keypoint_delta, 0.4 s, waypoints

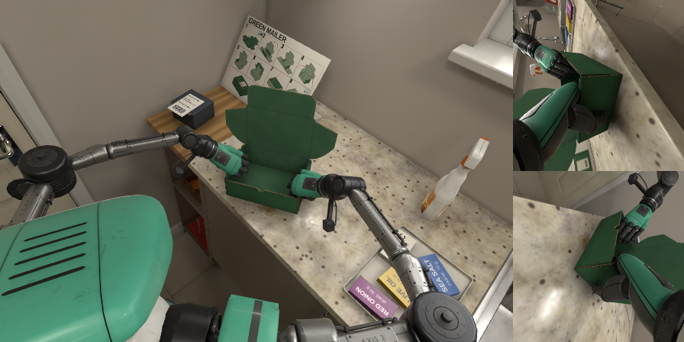R 182 758 560, 17 89 41, -94 2 34, 5, tips 16 42 124, 20 62 125, 4 63 125, -12 64 122, -28 63 110. L -20 764 665, 31 77 55, -81 -8 58, 3, tips 17 -37 124, 23 -58 126, 4 -53 124, -13 -49 120, -27 -52 109. Base. Camera 1708, 4 76 65, 100 -5 0

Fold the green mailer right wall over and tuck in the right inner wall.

R497508491505484528514484524t501511496i500496499m500496499r500497499l501497499 L500502500503501497496500502t499472487i497517493m500506497r501503499l500500500 B500500500
